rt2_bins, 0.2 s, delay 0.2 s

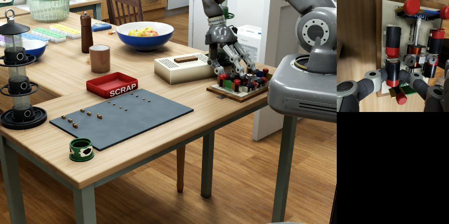R 389 -300 812, -28 12 -95, -87 38 31, 18, tips 0 -22 175, 30 105 173, 0 20 177, -30 95 176. Base. Camera -20 1280 1403, 34 -84 -42, -93 -37 1

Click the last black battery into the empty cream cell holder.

0 128 128 128 128 128 128 213 128 126 128 128 125 130 128 129 128 128 128 128 128 128 128
